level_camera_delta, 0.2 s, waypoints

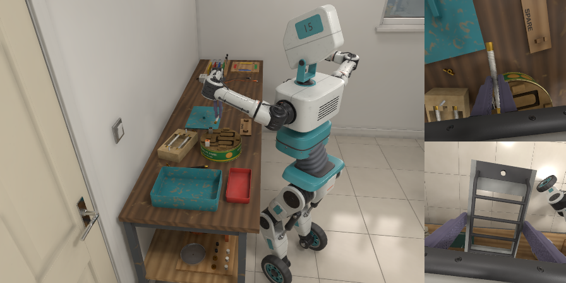R 569 867 2007, 0 100 0, -21 0 -98, 120. L 7 880 1633, 0 100 0, 97 0 -24, 13. Base. Camera 1025, -2 54 84, 100 3 0

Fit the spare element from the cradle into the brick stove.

R500498500500500500490 L454499475500503501495
